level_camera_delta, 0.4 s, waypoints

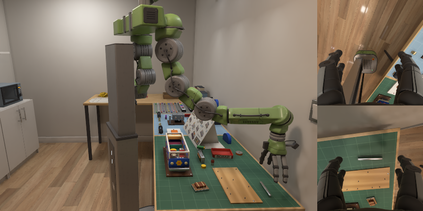R 507 503 844, 0 100 0, -6 0 -100, 126, tips 19 -74 147, 18 74 147, -18 74 147, -18 -73 147. L -261 402 1692, 0 100 0, 91 0 42, 126, tips 18 74 147, 18 -74 147, -18 -74 147, -18 74 147. Base. Camera 1407, 0 24 97, 100 0 0

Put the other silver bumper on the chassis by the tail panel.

R499589500500498499500t500500500i500499500m500500500r500500500 L501500500 B500500500
